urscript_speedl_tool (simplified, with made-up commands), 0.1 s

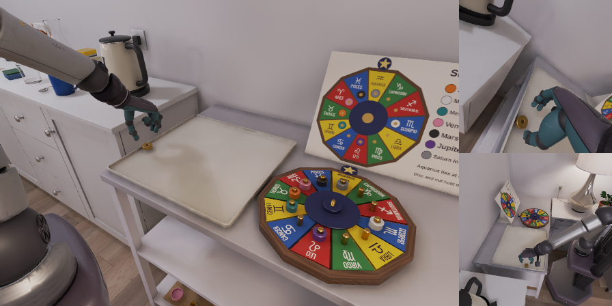R -271 393 729, 1 100 0, 63 0 78, 49, tips 15 15 125, 24 78 126, 6 79 125, -10 40 66, -22 39 60. Base. Camera 462, -1 55 84, 100 3 0

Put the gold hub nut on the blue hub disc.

speedl(in_tool([0.000, 0.000, 0.000, 0.00, 0.00, 0.00]), a=5)
rq_move(125)
set_thumb([0.000, 0.000, 0.000])
set_index([0.000, 0.000, 0.000])
set_middle([0.000, 0.000, 0.000])
set_ring([0.000, 0.000, 0.000])
set_little([0.000, 0.000, 0.000])
set_base([0.000, 0.000, 0.00])
